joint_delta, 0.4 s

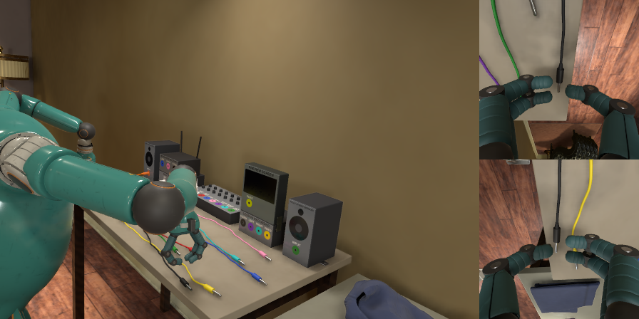R joints 48 83 -45 127 79 -91 55, 341 -343 57, 0 -13 -99, 100 0 0, 15, tips 0 -16 129, 12 16 130, -12 15 130. L joints 60 101 -69 118 87 -73 34, 336 459 58, -2 14 -99, -100 2 2, 16, tips 0 17 129, 12 -16 130, -12 -16 131. Torso joints 485. Base. Camera -163 -1082 554, 66 72 -22, 75 -65 9

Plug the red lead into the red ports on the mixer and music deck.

R602391486428516407527498t500501500i500499501m500499501 L585446491508518419587497t500499500i500502500m500501500 T502 B500500500
